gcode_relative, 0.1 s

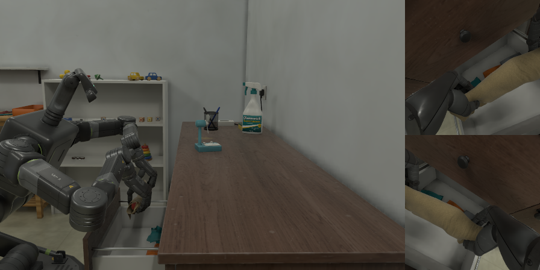R 499 -33 600, -23 15 -96, 97 3 -23, 24, tips 16 20 124, 21 61 126, 4 56 126, -13 52 122, -28 53 110. L 498 153 597, -22 -9 -97, -97 -3 22, 6, tips 15 -31 124, 22 -55 127, 4 -49 125, -13 -47 122, -28 -49 109. Base. Camera 706 -1235 1108, 3 98 -18, 100 -3 1

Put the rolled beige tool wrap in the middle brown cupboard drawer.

T1 G91 G1 X-2.3 Y2.3 Z-8.8 A0.4 B0.7 C0.4 S8.6
T2 G91 G1 X-2.5 Y2.6 Z-9.6 A0.1 B0.2 C-0.2 S0.3
